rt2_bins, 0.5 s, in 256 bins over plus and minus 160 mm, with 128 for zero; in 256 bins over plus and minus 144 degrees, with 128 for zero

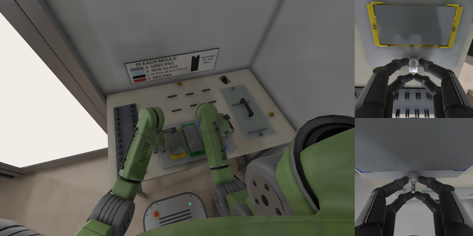R 401 -367 36, 0 -61 -79, 100 0 0, 17, tips 18 -17 146, 18 16 147, -18 7 145, -18 -7 145. L 400 -4 27, 0 0 -100, -100 1 0, 17, tips 18 16 147, 18 -17 147, -18 -8 144, -18 7 143. Base. Head -15 58. Camera 99 -19 742, 51 -14 -85, -26 -97 0

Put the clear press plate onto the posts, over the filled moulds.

0 128 128 128 128 128 128 199 128 123 128 128 133 128 128 138 129 128 117 129 128 128 128 128 128 128 199 128 133 128 128 123 128 128 118 130 128 138 130 128 128 128 128 128
